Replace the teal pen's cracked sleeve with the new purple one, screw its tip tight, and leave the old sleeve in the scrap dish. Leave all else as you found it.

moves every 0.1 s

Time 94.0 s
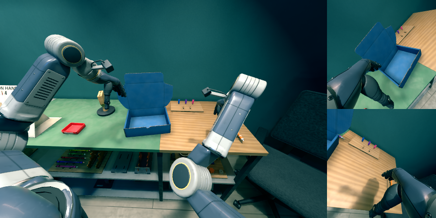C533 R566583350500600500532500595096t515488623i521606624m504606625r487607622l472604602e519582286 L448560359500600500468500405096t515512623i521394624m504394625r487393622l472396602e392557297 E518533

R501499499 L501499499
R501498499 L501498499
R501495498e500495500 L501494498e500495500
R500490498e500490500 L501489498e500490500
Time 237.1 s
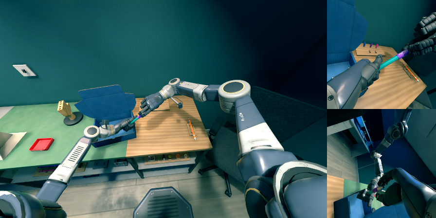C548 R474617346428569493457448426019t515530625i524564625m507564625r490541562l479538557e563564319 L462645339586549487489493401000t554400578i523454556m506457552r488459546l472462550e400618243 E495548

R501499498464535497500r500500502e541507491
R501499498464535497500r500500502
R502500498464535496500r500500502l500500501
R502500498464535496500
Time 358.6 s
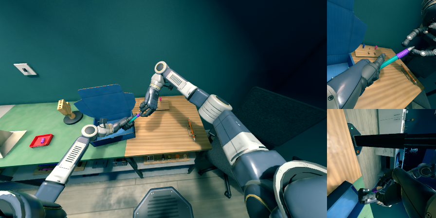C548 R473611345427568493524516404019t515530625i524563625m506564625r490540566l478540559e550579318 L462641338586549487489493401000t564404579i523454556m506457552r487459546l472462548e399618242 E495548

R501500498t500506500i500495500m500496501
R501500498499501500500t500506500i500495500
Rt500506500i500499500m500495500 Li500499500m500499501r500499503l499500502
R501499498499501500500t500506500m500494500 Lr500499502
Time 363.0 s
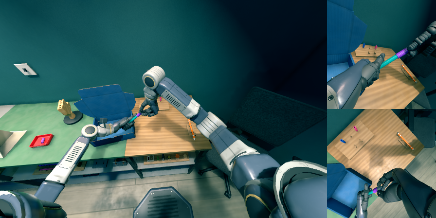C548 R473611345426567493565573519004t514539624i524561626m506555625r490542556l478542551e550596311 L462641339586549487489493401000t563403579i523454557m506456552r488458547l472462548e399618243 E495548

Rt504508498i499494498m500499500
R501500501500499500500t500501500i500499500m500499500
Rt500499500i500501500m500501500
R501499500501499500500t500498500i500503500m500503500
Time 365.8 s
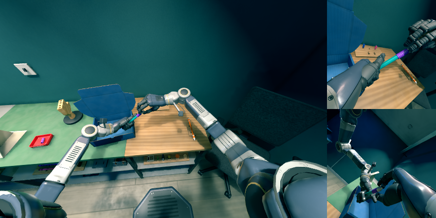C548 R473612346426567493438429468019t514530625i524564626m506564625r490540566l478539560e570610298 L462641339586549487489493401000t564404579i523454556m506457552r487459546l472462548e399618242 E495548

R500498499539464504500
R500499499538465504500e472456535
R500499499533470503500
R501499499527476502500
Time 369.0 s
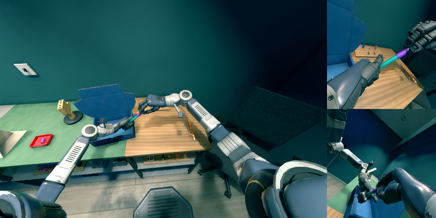C548 R474612345427568492432427496006t514537624i524557626m506557625r490543556l478542551e574612295 L462641339586549487489493401000t556401578i523454557m506457552r488459546l472462548e399618242 E495548

R501499499483516498500t505518494i498489496m500493497
R501499499484515498500t504516494i498490496m500494497 Li500500501m500499502r500500503l500499502
R501499499486514499500 Li500500499m500499500r500499501l500499500
R501499498487513499500e511501492 Li500499499m500498500r499499499l500499499
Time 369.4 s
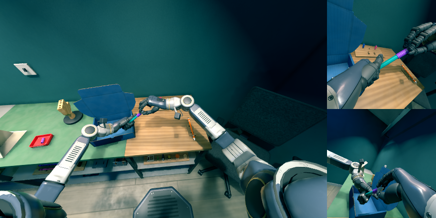C548 R474612345427568492433431525005t514537624i524557625m506557625r489543556l478542551e578615289 L462641339586549487489493401000t556401578i523454557m506457553r488459548l472462549e399618243 E495548

R501500498488512498500t505516495i498490497 Li500499498
R501499499489510498500 Li500500501m499499502r500500502l500499501
R501499499490509499500 Li500500499m499499501r500499501l500499500
R501499499492507499500 Li500500501r500500502l500499501
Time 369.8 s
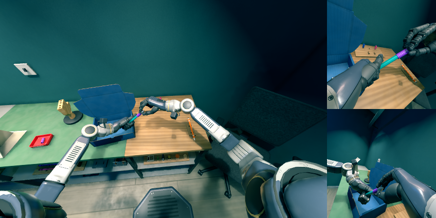C548 R474612345427568492438439549005t514537624i525556626m506558625r489543556l478542551e583614287 L462641339586549487489493401000t556401578i523454557m505457552r488459548l472461549e399618243 E495548

R501499499495505500500 Lm500499502r500500502l500499501
R501499499498503500500 Lm500499501
Rt506516494m500491496 Lm500499501l500499501
Lt499500500i500499500m500499501r500499501l500499501
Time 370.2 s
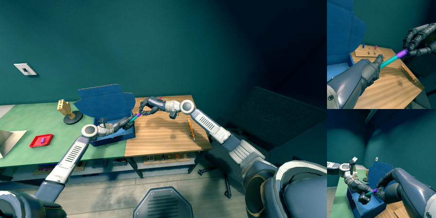C548 R474612345427568492440441553005t515537624i525555626m507559625r489543556l478542551e584613287 L462641339586549487489493401000t556401578i523454558m505457553r488459550l472461551e399618243 E495548

Rt506518493i497491496m499490496 Li500500498m500499499r500499498l500500499
Rt504515495i498493497m499492497 Lt498499500i500499497m500498499r500498496l500500496
Rt501505499i499497499m500497499
R501500499500499500500t499499500i500501500m501501500 Li500499500m500499501r500500502l500499501
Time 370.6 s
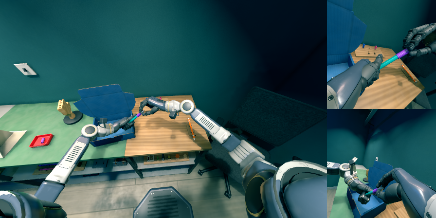C548 R474612345427568492439441553006t516536625i525556626m506558625r489543556l478542551e584613287 L462641339586549487489493401000t554400578i523454556m505457552r488459547l472462548e399618243 E495548

R501500499501499500500t499498500i500502500m501503500 Lr500499502l500499501
R501500499502498500500t500497500i500503500m500504500 Lm500499501
R500500499508492501500t500496500i500504500m500504500 Lm500499501r500499501l499499501
R500500499516485502500t500496500i500507500m500505500r500498504l501498504 Li500499498m500498499r499499497l499500497
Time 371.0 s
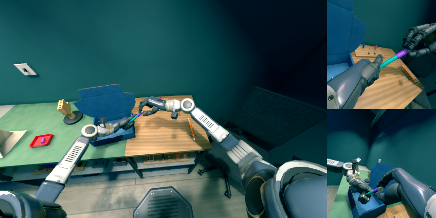C548 R474612345427568492435436542015t515532625i525560626m507563625r489543556l478542551e582614287 L461641339586549487489493401000t554400578i523453558m505456553r488459549l472461550e399618243 E495548

R500499499524478503500i499505500m500502500r500499503l500499503
R500499499529473504500m500499500r500498507l501498506e481491521
R501499499531471504500i499500500r500500504l500500503 Li500499498
R501499499532471504500r500500504l500500503
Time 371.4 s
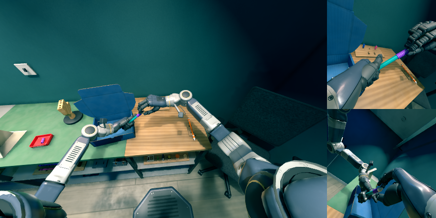C548 R474612345427568492434427483018t515530625i524564626m507563625r490541562l478540557e574611295 L462641339586549487489493401000t554400578i523454556m505457552r487459546l471462547e399618242 E495548

R500499499532470504500r500500502l500500502
R500499499532470504500r500500502
R500499499531471504500e475467529
R501499499530472504500r500500501l501500501
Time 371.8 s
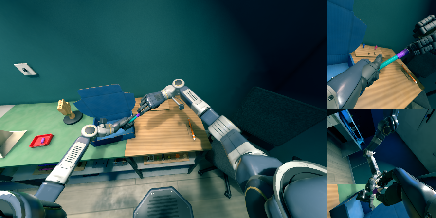C548 R474612345427568492459447426018t515530625i523563626m507563625r490541565l478540558e564599308 L462641338586549487489493401000t554400578i523454556m505457551r487459546l471462547e399618242 E495548

R501499499526476503500r500499501
R500499499520481502500
R501499498511489501500r500499501
R501499498504497500500
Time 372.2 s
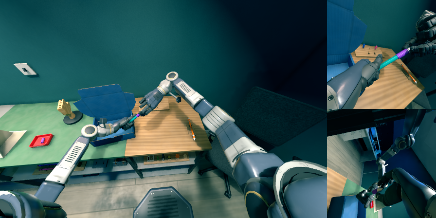C548 R474612345427568491480467408018t515530625i523563626m507563625r490540566l479540559e557590314 L462641338586549487489493401000t554400578i523454556m505457551r487459546l471462547e399618242 E495548

R501500499
hold
Rt500505500i500495500m500496500
Rt500506500i500494500m500495500
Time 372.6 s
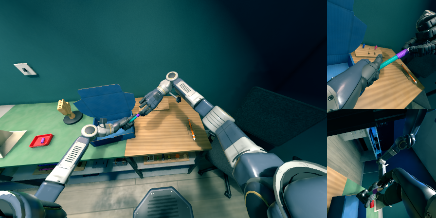C548 R474612345427568492480467408014t515533625i523561626m507561625r490540566l479540559e556590314 L462641338586549487489493401000t554400578i523454556m505457551r487459546l471462547e399618242 E495548

R500499500i500494500m500495500
Rt500503500i500494500m500499500
Rt500502499i500497499m499498499 Li500500501m500499501r500499503l500499502
Rt501510497i499495498m499495498r500500499 Li500499500
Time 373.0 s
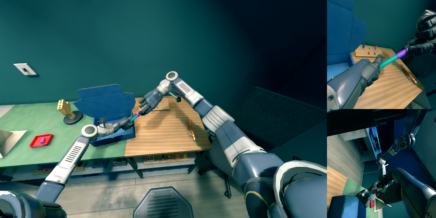C548 R473612345427568492479467408009t515534625i524557626m506560626r490540566l479540559e556590314 L462641339587549487489493401000t554400578i523454557m506457552r487459548l471462549e399618242 E495548

Rt502518493i498493496m499491496r500500497l500500497 Lr500499502
Li500499500r500499501l500499501
Rt501516494i499493497r500500497l501500497 Li500499498m500498500r500499498l500499498
Rt501515495r500500497l501501498 Lr500499497l500500497
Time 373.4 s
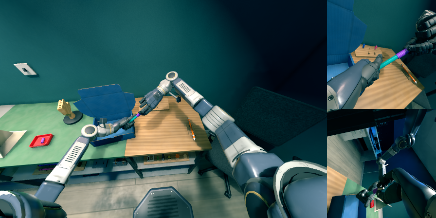C548 R473612345427568492479467408006t515537624i524557625m506559625r490540562l479540556e556590314 L462641338586549487489493401000t554400578i523454557m506456552r488459548l471462549e399618242 E495548

Rl501501498
Rr500500497l500500498
Ri498492498l500500498
R501500498498502500500r500501497l500500498 Ll500499499
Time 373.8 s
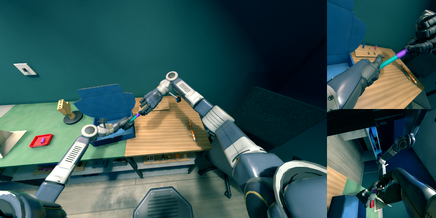C548 R473612345427568492479466408005t516537624i524556625m506559625r490540559l479540553e556590314 L462641338586549487489493401000t554400578i523454556m506457552r488459546l472462548e399618242 E495548

R501500499490510498500
R501499499481518497500m500492496r500501498l500501498e515515491
R502499499478521497500 Li500500501m499499501r500499503l500499502
R502500499478521498500 Li500499500
